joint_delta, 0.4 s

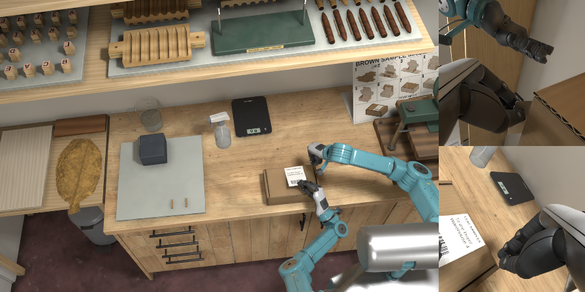R joints 68 26 -57 94 38 -87 49, 575 -123 157, -1 0 -100, 100 6 -1, 0, tips 14 40 124, 22 48 125, 4 49 125. L joints 41 -8 -85 61 101 91 -88, 530 -42 116, 93 32 -17, -22 13 -97, 0, tips 16 -40 123, 20 -50 125, 5 -52 125. Torso joints 384. Base. Camera -90 483 1676, 51 -17 -84, -43 -90 -8

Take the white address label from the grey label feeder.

R501403467378449554503500t500503498i500501500m500500500 L499497483485509512515500t502489496i500509496m500503498 B500500500
